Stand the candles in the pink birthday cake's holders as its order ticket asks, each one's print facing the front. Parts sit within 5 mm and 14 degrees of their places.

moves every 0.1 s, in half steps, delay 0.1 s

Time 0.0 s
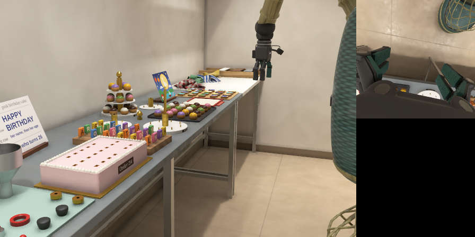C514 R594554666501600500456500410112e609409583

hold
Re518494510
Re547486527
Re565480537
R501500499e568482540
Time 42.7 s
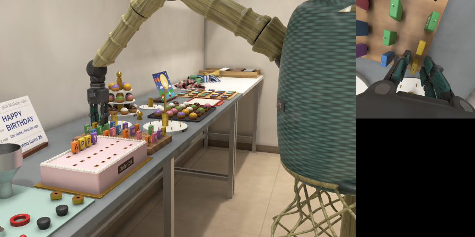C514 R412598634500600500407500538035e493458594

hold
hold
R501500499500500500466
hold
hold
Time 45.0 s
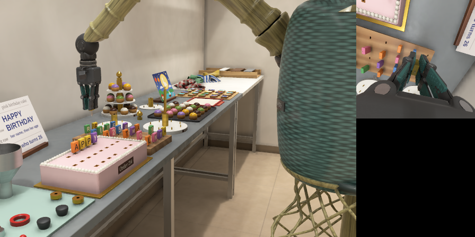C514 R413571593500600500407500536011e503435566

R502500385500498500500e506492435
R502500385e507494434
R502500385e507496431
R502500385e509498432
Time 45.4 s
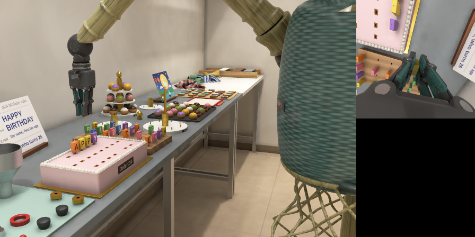C514 R413571571500600500406500535011e504434551

R503500387e509500432
R503500387500498500500e510504434
R502498388e510506434
R502500391
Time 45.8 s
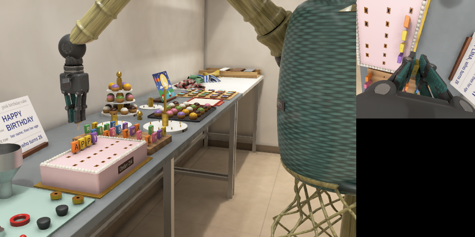C514 R414571543500600500406500535011e505434535

R502500400
R500500412
R500498429
R502500445e503502489
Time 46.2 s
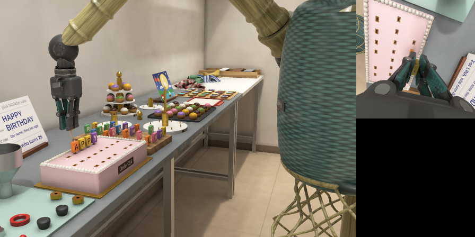C514 R414571524500600501406500534011e508436522

R502500462499498501500e497498508
R500500477e497498511
R500500489e497500508
hold
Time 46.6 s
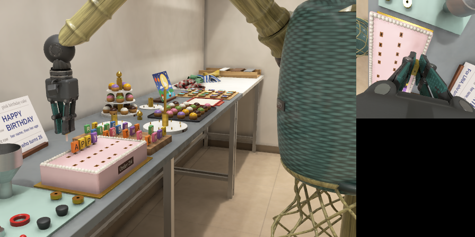C514 R414571513499600500406499534011e508436520

hold
hold
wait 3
R500500503
hold
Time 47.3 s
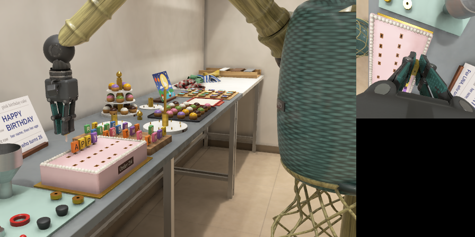C514 R414572512499600500406499534011e508436521

hold
hold
R501518499
R500538500
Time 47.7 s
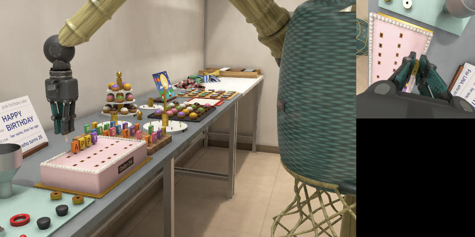C514 R414572513499600500406499534011e508436521

R499546501
R499540501
R501532501
R503528503500500500500
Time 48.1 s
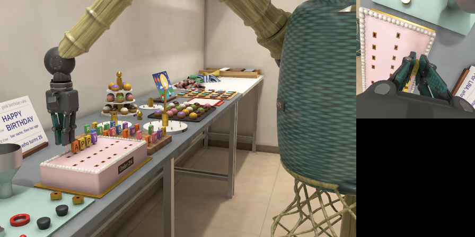C514 R414580513500600500406500534011e504440521

R503526503
R500524503
R501524501
R500520500
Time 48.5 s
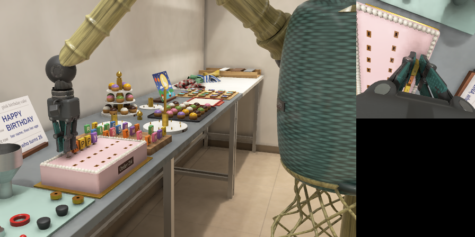C514 R414586513500600500406500534011e501444521

R500512500
hold
R500500500
hold
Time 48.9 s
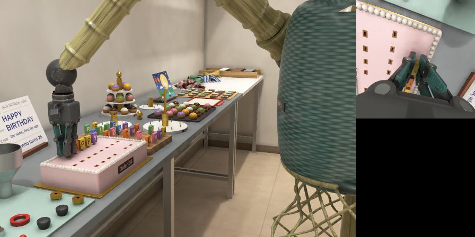C514 R414589513500600500406500534011e500445521

hold
hold
R500500500500500500523
hold
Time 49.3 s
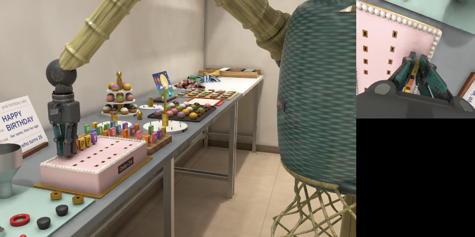C514 R414589513500600500406500534011e500445521

hold
hold
R501498499
R501486499
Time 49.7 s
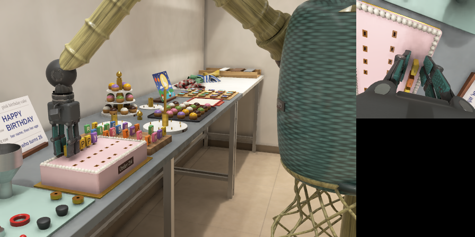C514 R414589513500600500406500534035e500445521

R501470501
R511450514500502500500
R527442530
R546458555
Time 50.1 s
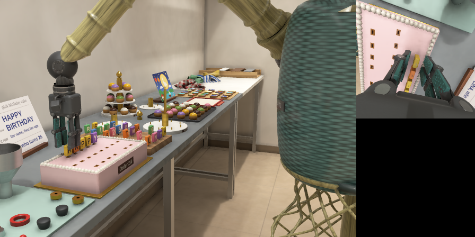C514 R416581515500600500406500534035e503441521

R563482575
R569498587500502500500e525456557
R569502587
R570504585500502497500
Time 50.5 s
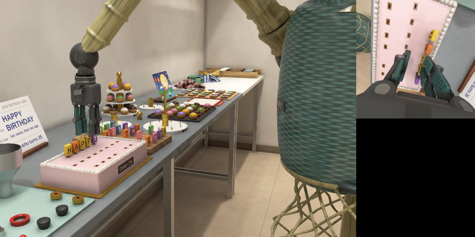C514 R429577531499600500406499535035e510430530

R570504585500502497500
R570504585
R570502585
R570502585501502499500
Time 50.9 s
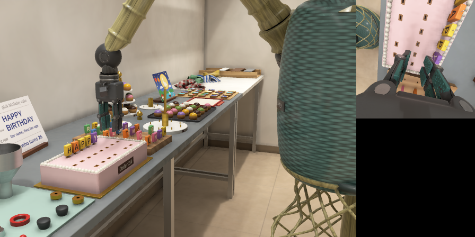C514 R444578550500600499407500536035e515423542

R569502584
R569504584501502499500e524478564
R570504585500502500500
R570506585
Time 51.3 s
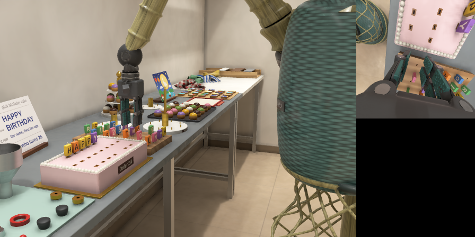C514 R457579566500600500407500537035e521418556

R569506584
R562514574
R553522565
R542528554
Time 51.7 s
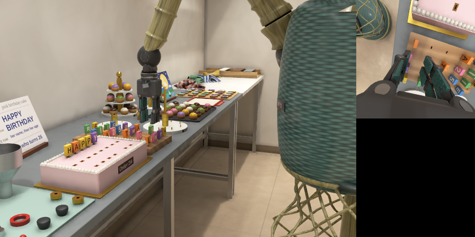C514 R472580584499600499407500538035e526415570

R531530537
R520526523
R511518511
R504508504
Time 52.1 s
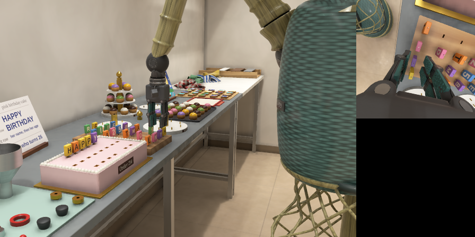C514 R479587593500600499407500538035e525417578

R501502501
hold
hold
R500516500
R500530500
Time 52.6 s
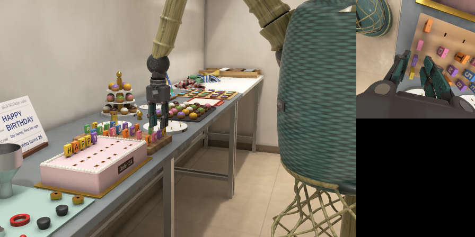C514 R479588594500600500407500538035e524418579

R499540501
R499538501
R501530499
R500518497
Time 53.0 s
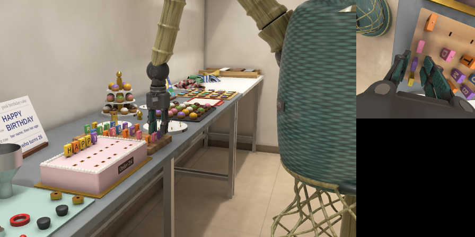C514 R479595594500600500407500538035e518423581

R499508499
hold
hold
R501500499500500500466
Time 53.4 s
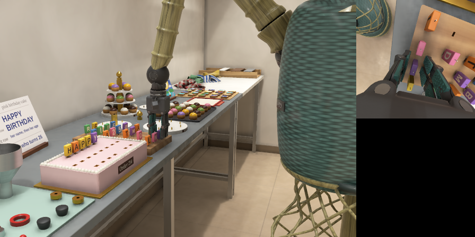C514 R479598594500600500407500538035e516425582

R501500499
hold
hold
hold
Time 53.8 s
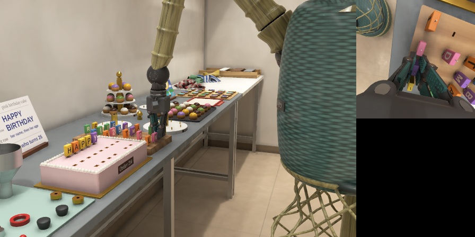C514 R479598594500600500407500538011e516425582

hold
R500490500
R500476500
R501454499
R500428497e554452483
R493412487500498500500e564444473
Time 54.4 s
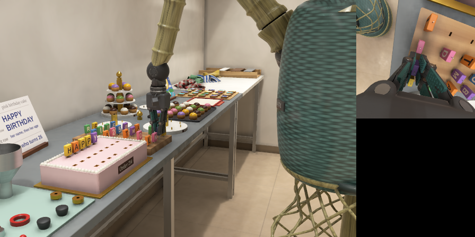C514 R479593594500600500407500538011e520421580

R482408476e561448459
R466422457501498499500e544464448
R447446438e516484442
R435472426500498500500e490500439
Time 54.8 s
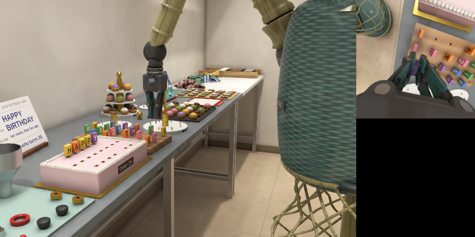C514 R476576590499600500407499537011e532411572

R431490419e475512443
R433498420500498500500
R435502423
R440502428499498501500
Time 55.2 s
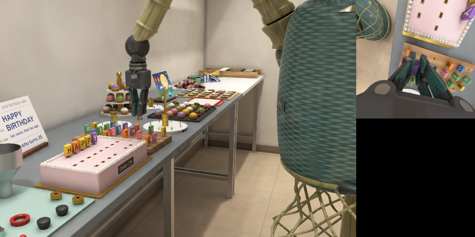C514 R461571572500600501406500535011e528413558

R447502435
R456500447
R465500459499498501500
R473500467
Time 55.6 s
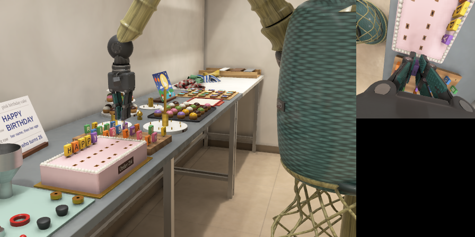C514 R450571558500600500406500534011e522417548

R483500477
R492500489
R497500497
hold
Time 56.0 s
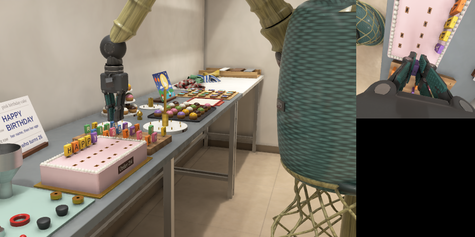C514 R445572553500600500406500534011e520418545

hold
R500518500
R499536501
R499544501
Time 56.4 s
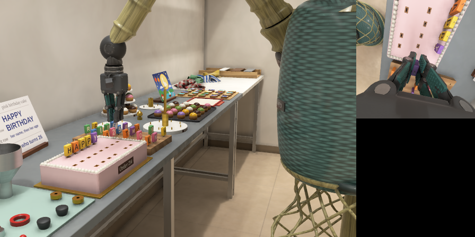C514 R445573553500600500406500534011e519419546

R499540501
R501532499
R501526499e482514507
R501524499e484514507
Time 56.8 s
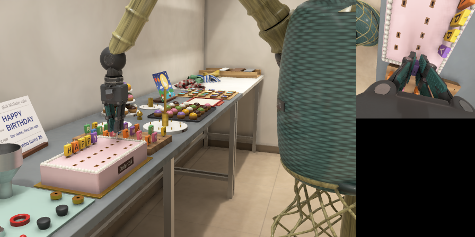C514 R445581553500600500406500534011e514424546

R500524500e484514504
R500524500e484516501
R499520499e486514500
R500512497e492508500
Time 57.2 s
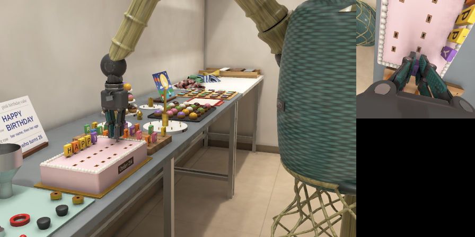C514 R445587553500600500406500534011e510427547

hold
hold
R500500500
R500500500500500500523
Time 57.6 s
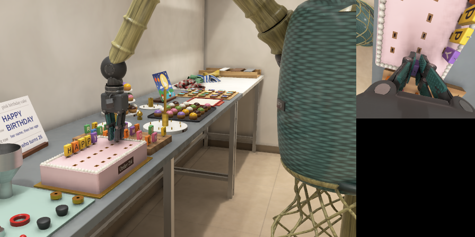C514 R445589553500600500406500534011e509428547

hold
hold
hold
R501498499
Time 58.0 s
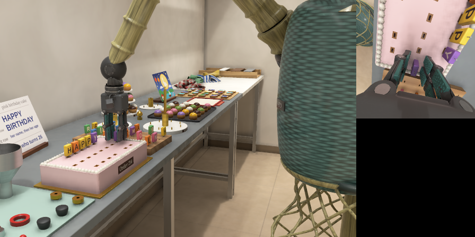C514 R445589553500600500406500534035e509428547

R501486499
R501472501
R503452514500502500500
R505444534
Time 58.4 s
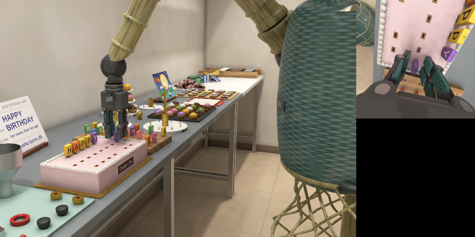C514 R445586553500600500406500534035e511426547

R511458565500502500500
R517482591
R515498603499502499500e505496576
R516504605e504500578
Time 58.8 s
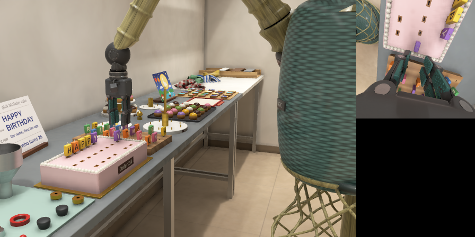C514 R447577566499600500406500535035e517420554

R518506603500502500500e504502572
R518504603503504500500e505504568
R516506602e504506566
R515510600500502500500e502510565
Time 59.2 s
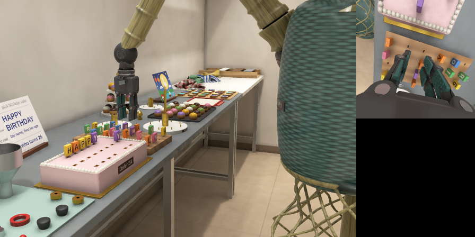C514 R451578589500600500407500537035e518421571

R515518592e498514561
R514524579e495520555
R510528561e491522542
R507530541e489522531
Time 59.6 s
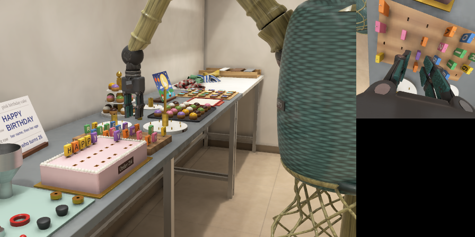C514 R454581607500600499407500538035e518424586

R506526525e487518518
R503518514e490512510
Re494506503
R500500500
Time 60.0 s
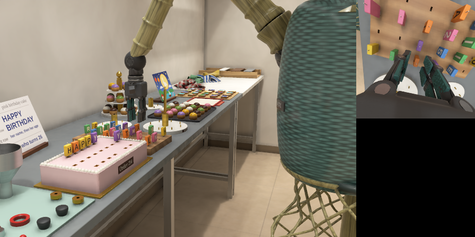C514 R455587616500600499407500538035e516428591

hold
hold
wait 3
R500500497
hold
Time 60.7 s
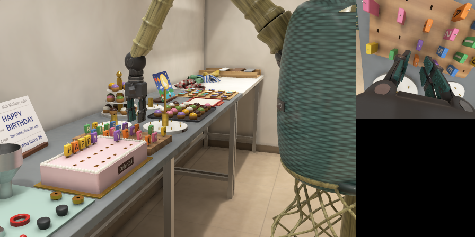C514 R455588616500600500407500538035e516428591

hold
hold
R500514500
R500530500
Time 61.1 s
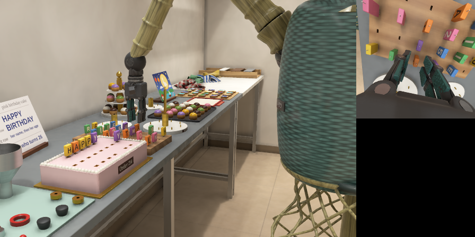C514 R455588616500600500407500538035e516428591

R500540500
R500538500
R501530499
R501518499
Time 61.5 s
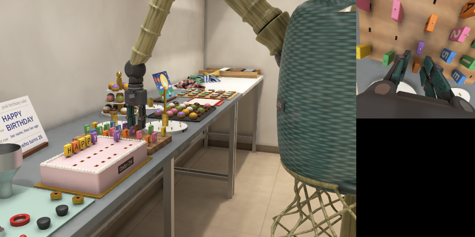C514 R455596616500600499407500538035e512433592

R500508500
hold
hold
R501500499500500500466
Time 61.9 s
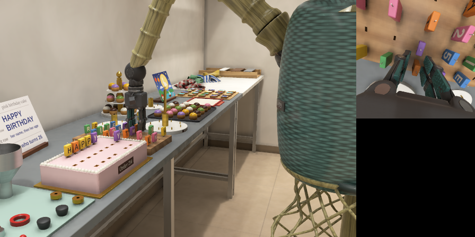C514 R455598616500600500407500538035e510434593

hold
hold
hold
hold
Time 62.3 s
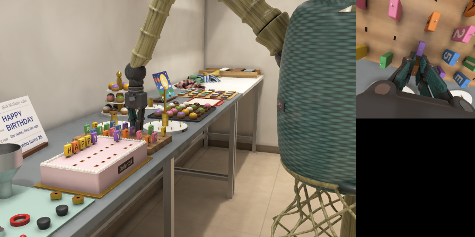C514 R455598616500600499407500538011e510434593

hold
R499496499
R499482499
R501462499e521476493
R501432496e538456487
R501408490e550444476
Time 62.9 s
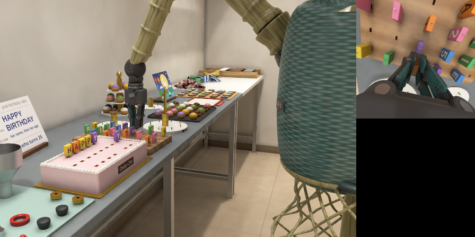C514 R455593616500600499407500538011e512432592

R496400470501498499500e550442459
R490410445
R485438416501498499500
R481466398500498500500
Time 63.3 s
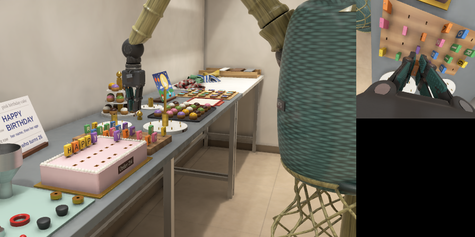C514 R453573608500600500407500537011e522420584

R479488388
R479498388
R479502388499498499500e490502436
R479500388e492502441
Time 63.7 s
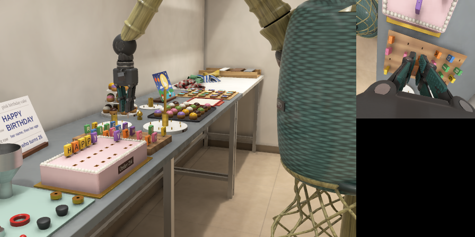C514 R449571584500600501407500536011e522417566

R479500388499498501500
R479500391
R482502399499498501500
R485500414
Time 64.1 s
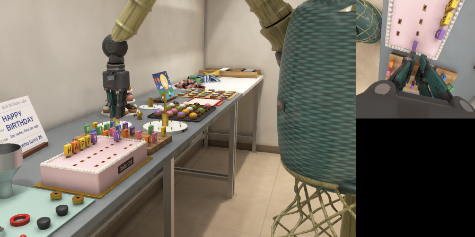C514 R445571560500600501406500535011e520418551

R486500432
R489500446
R493500462
R497500475
